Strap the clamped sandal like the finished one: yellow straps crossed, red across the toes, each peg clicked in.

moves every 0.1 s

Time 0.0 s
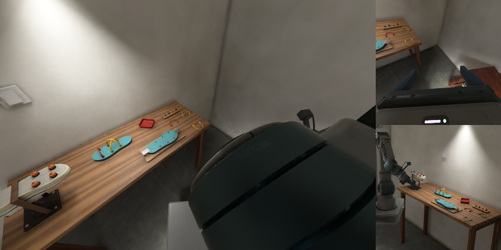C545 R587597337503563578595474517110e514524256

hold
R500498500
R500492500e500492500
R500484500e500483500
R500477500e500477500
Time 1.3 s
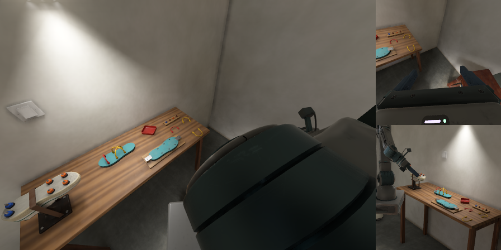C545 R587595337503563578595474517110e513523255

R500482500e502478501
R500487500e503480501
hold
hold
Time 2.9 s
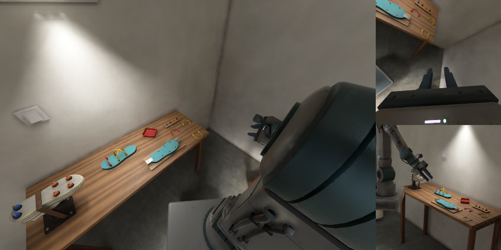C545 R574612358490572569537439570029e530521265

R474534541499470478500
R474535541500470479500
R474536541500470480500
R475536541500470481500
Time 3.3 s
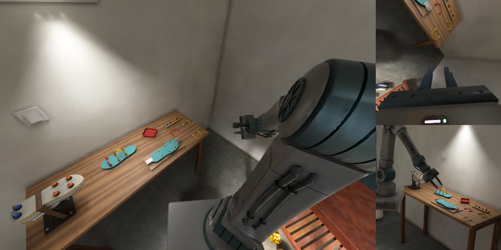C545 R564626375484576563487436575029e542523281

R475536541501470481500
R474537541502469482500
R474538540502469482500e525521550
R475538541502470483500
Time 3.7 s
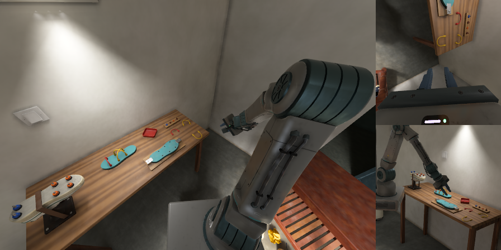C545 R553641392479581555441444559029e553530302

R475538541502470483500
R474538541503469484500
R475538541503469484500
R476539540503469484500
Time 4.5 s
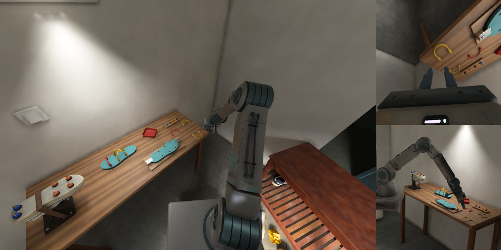C545 R533673425474588541404480482029e550558342

R479541535504468487500
R482537529504471488500
R488532522503476491500
R492524514502485494500
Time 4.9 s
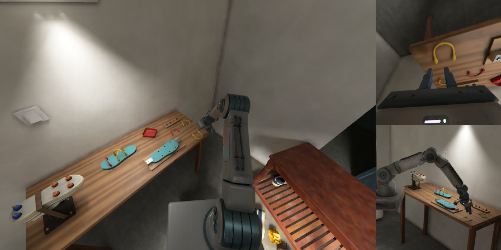C545 R526689437474590534417497444029e544576353

R496519508501493497500
R497510503501498499500
R499504501
hold
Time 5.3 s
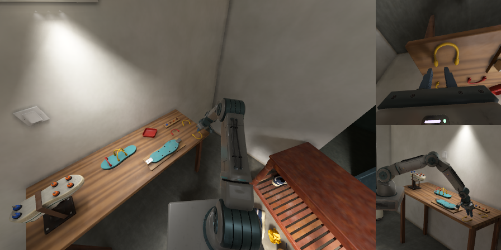C545 R524694439474591533421500438029e543581356

hold
hold
R501501500503500502500
R501503500506499505500
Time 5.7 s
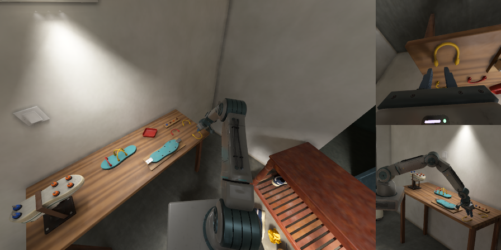C545 R525694439473589536421500439029e545581356

R503507500508499507500
R502509501509499508500
R501512501510500509500
R501513502510500508500
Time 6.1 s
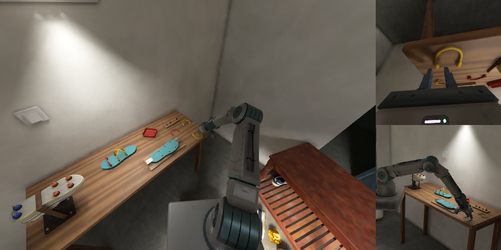C545 R525699440463580546422500438029e562587354

R501513503507500506500
R498512505
R497510504
R498508502
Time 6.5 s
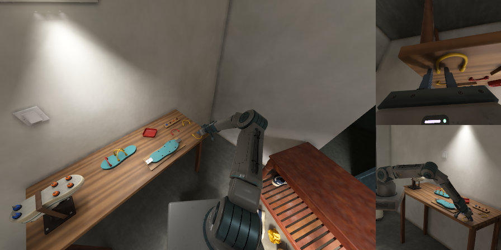C545 R525703441460577550422500438029e570596354

R500504501
hold
hold
R500501500501500500471
hold
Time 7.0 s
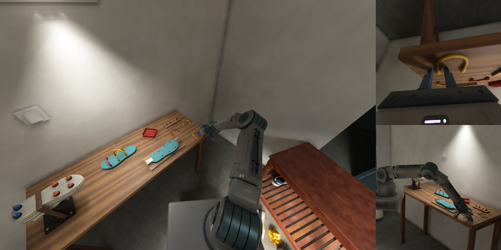C545 R525704441460577550422500438028e571597354

hold
hold
R498494499
R497482498
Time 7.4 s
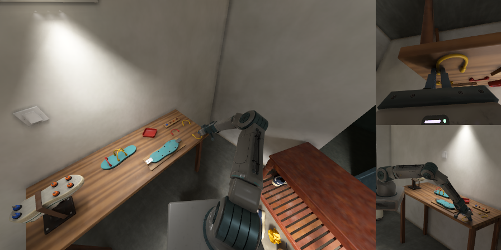C545 R525702441460576551422500438011e571597354

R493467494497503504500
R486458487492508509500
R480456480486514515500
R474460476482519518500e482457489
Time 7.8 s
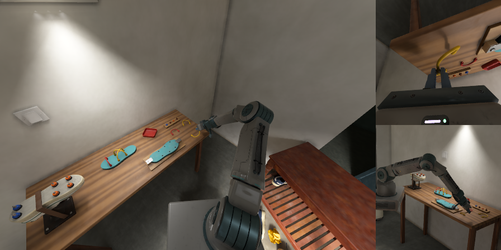C545 R520688437457577547417486447011e568583350

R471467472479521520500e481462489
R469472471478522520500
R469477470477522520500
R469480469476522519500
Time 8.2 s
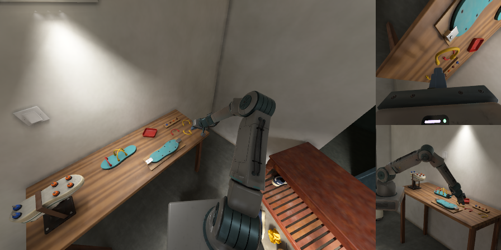C545 R506675423447576538416447489000e561569346

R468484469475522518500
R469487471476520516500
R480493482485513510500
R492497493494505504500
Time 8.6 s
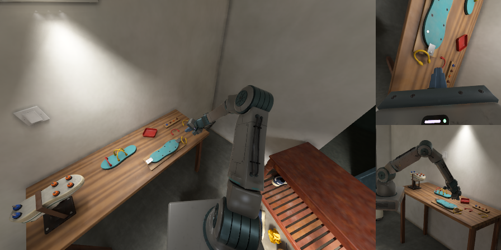C545 R496671414441574531429434523000e555562343

hold
hold
hold
R500501501504497494524
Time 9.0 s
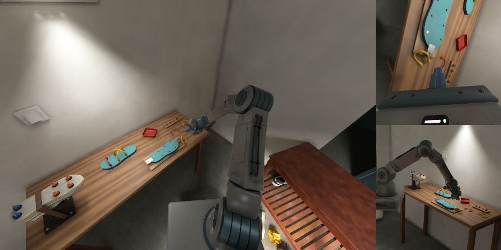C545 R496671414441575531428434523000e555562343

R500505502508494487500
R499513504511490479500
R500521507513486473500
R500528509513483470500
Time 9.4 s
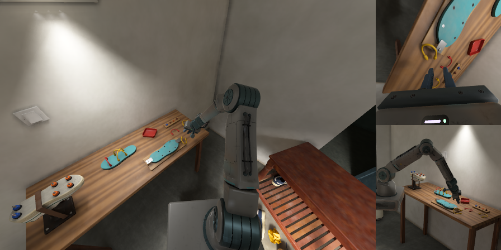C545 R496676416457583535412452505024e544560344

R501532509512483469500
R501532508509485472500
R501527507507487476500
R501521505504491482500
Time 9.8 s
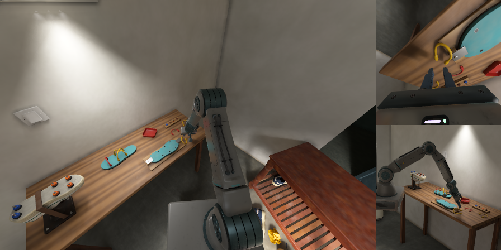C545 R496689419484590540403493479024e519564346

R501516503502494489500
R501509501501497494500
hold
hold
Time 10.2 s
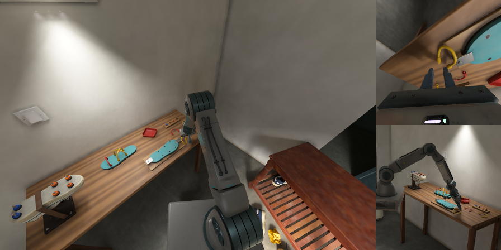C545 R496692420490591541403500475024e510567346

hold
R500501500
hold
hold
hold
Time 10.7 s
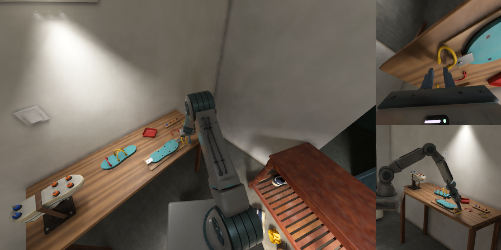C545 R496692420490591541403500475024e510568346

R500503499503501501500
R500505498507501502500
R501509496510501503500
R500511497512501504500
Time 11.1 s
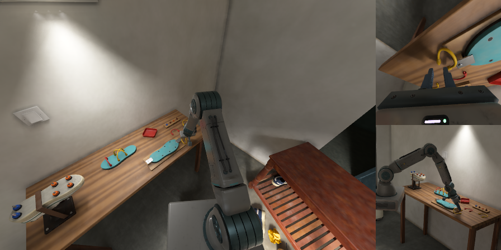C545 R496694419489587548403500476024e518568349

R498514498513501504500e549522518
R497516499512500504500e540527517
R498516501508500503500e524525513
R498515502504500502500e510520509
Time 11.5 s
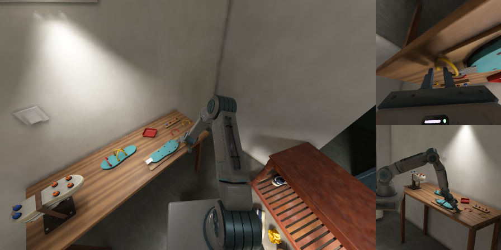C545 R495700419485578561403500477024e533578355

R498511503e503512505
R499507502501500500500e501508503
R500503501
hold
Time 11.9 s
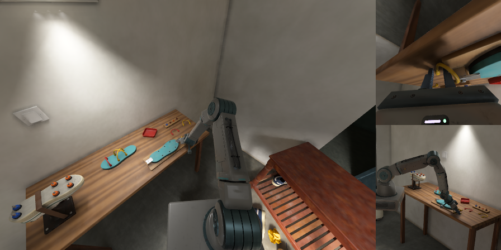C545 R495704419485577563403500477024e534581357

hold
R500501500500500500476
hold
hold
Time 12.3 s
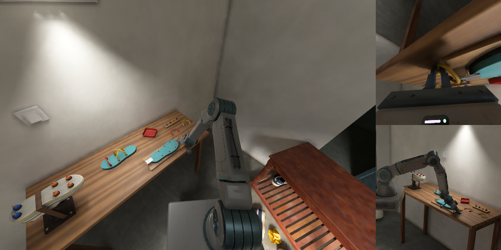C545 R495704420485576563403500477011e534581357

hold
R499499500
R499488500
R498475498499500501500
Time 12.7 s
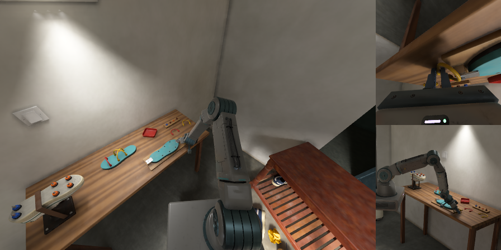C545 R495701419485576563403500477011e534580356

R494460494495503507500
R489452488490507514500
R484452484484511520500
R481459480479513524500
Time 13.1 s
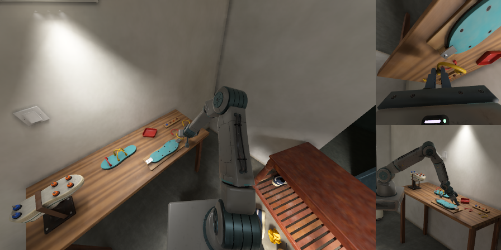C545 R490683414475581552403477490011e536565348

R478467478476514525500
R478473478474515524500
R477477477473516522500
R476481476472516520500
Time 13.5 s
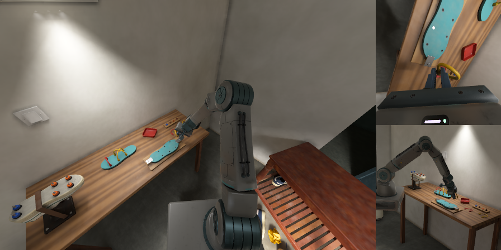C545 R481672405456585529417449524011e536555341

R476486476470516518500
R476490476469515516500
R475493475468515514500
R475496474467514512500
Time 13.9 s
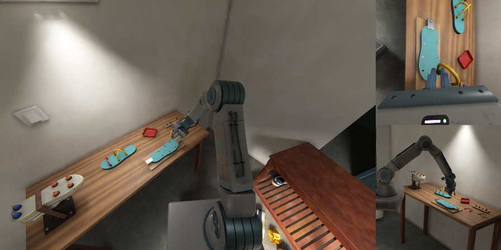C545 R471668395441581504438452562011e529554340

R475500474466514510500
R474505474465513508500
R474511474464512506500
R474518474466510504500
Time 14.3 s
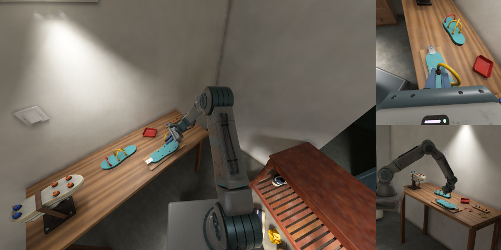C545 R460671384431569478455484588011e524562345

R477525478475507502500
R482529483486504501500
R489526490494502500500
R494520495
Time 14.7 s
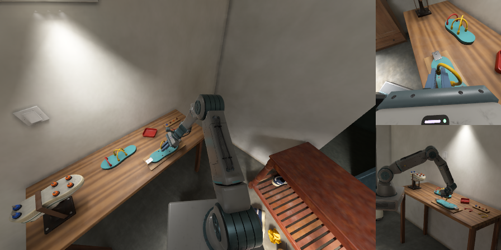C545 R454681379429563468460501592011e520573352

R497511498
hold
hold
hold
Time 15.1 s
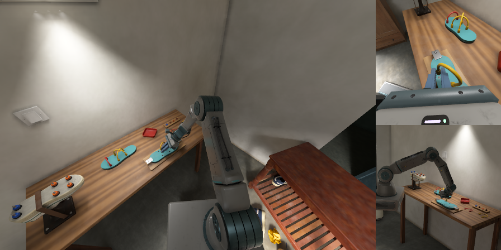C545 R453683378429563469460500592011e519575353

hold
R501508499
R502516499501500500500
R502519499
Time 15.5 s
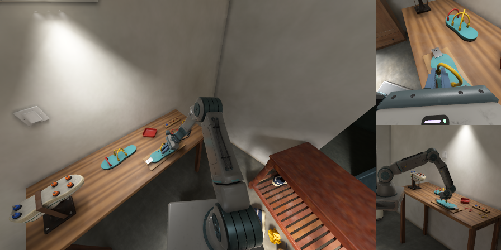C545 R454687378429563469460500592011e519577353

R502515501
R500513500
R498512499
R498510498
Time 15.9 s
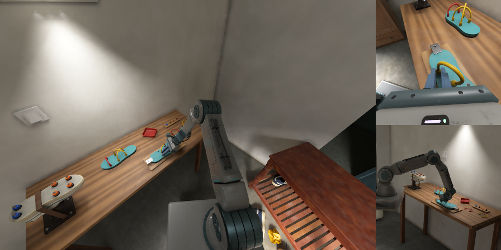C545 R453692378429563469460500592012e519582355

R500506499
R501505500
hold
hold
hold
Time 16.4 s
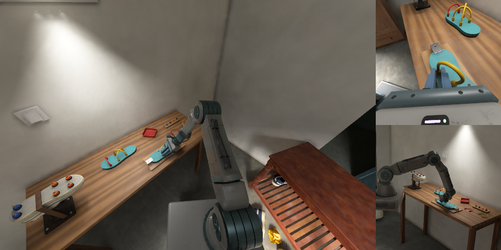C545 R453693378429563469460499592012e519583356

R501507500
R501511500
R501512500
R501511500
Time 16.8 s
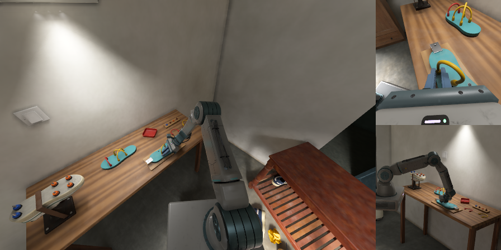C545 R453694378428562469460499592012e519584357

hold
hold
hold
R501506500
R501500500
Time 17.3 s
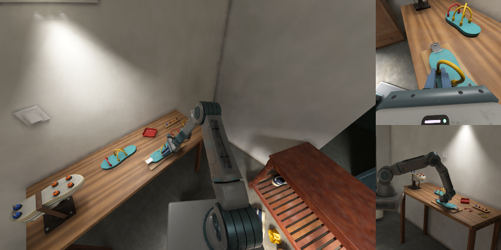C545 R453694378428562469460499592012e520584357

R501499500
hold
hold
R501499499500499500517
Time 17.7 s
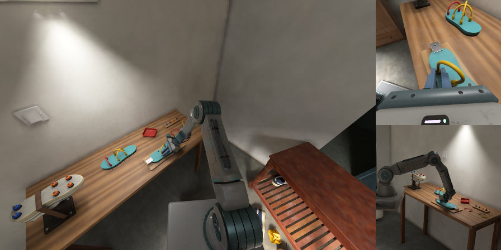C545 R453694378429564469460500592014e519583356

R503498499
R509493502500500500500
R515487507
R522480510
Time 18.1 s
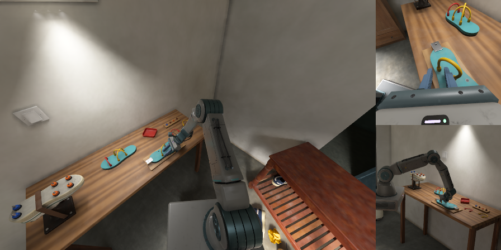C545 R457691379429564469460499592029e521581355

R524478512
R521482517498500503500
R515489523497500505500
R502502525497500507500
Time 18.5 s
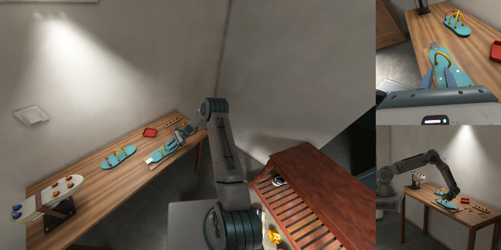C545 R465684385427561468460500592029e526579355

R490511521497500507500
R482516508498500505500
R480515498499500503500
R483511493500500501500
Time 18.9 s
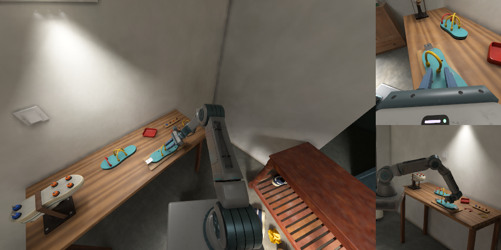C545 R458690390423554466459500591029e525589359

R488509494
R494504497
hold
R500500500
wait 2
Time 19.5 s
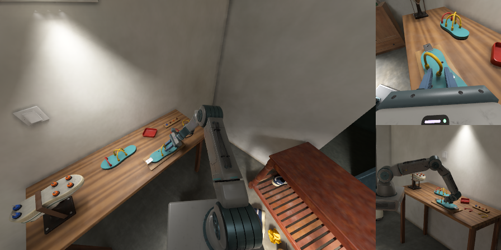C545 R456691388423554466460500591029e524591359

R500500500500500500471
hold
hold
hold
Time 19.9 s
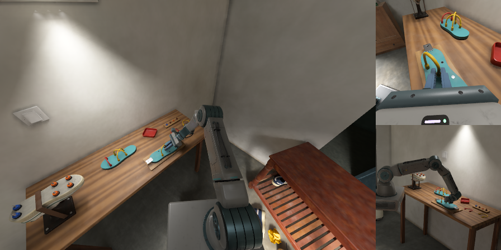C545 R456691388423554466460500591012e523591359

R499498502501500499500
R498495504501500497500
R495492508502500496500
R493492512502500495500
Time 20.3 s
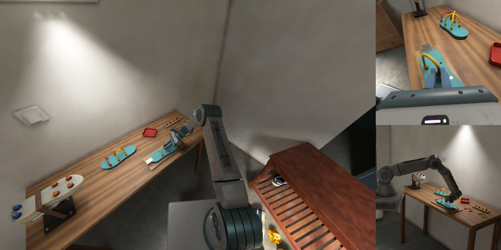C545 R455690390425557467460500591012e522589359

R492494515503500494500
R491495514503500494500
R493497512502500494500
R494497510502501495500
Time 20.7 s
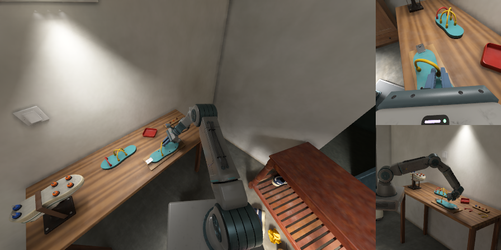C545 R452688395429563469459500591012e516588357

R497499507
R499499503501500499500
hold
hold
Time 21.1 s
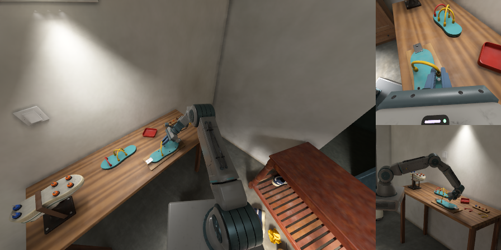C545 R451687397432567470460500592013e514587357

hold
hold
R504505501
R507510502
R506513501
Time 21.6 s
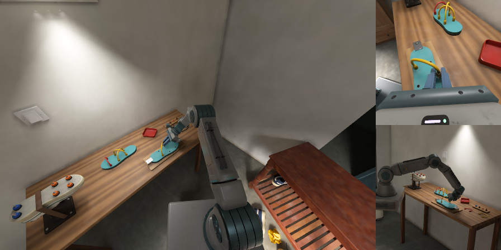C545 R453690398432566470460500592013e515589357

R501512500
R499509499
R499506500
R500505500
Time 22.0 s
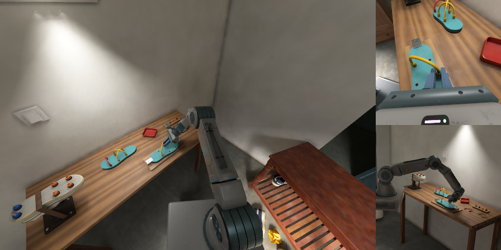C545 R453692398431566470460500592013e515591358

hold
hold
R500508499
R500512499
R500513499
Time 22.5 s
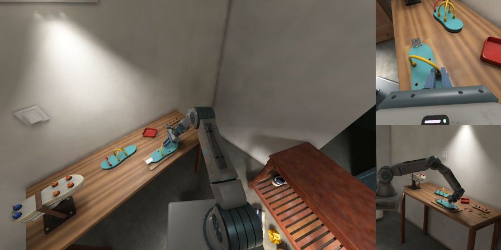C545 R453693398431566470460499592013e515593359

R500512499
R500511500
hold
hold
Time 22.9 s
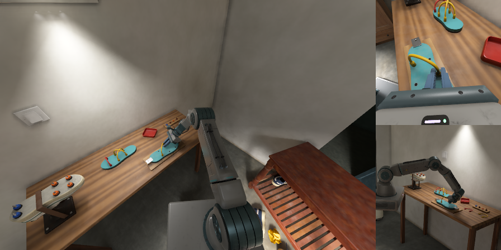C545 R453694398430565470460499591013e515594360

R500505500
R500500500
R500499500
hold
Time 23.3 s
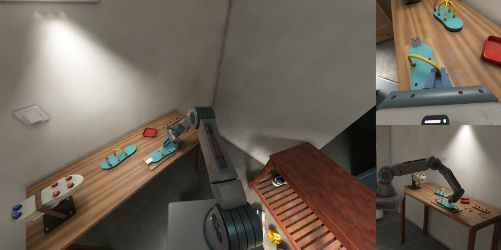C545 R453694397431566470460500592013e515592358

hold
R500499500500500500516
hold
hold
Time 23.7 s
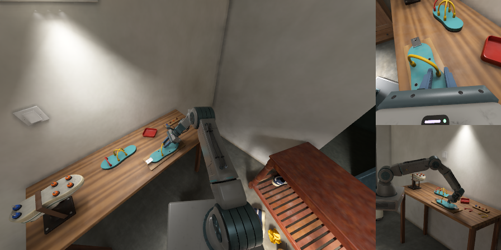C545 R453694398431566470460500592029e515592358

hold
R504496500
R510487500
R518474497
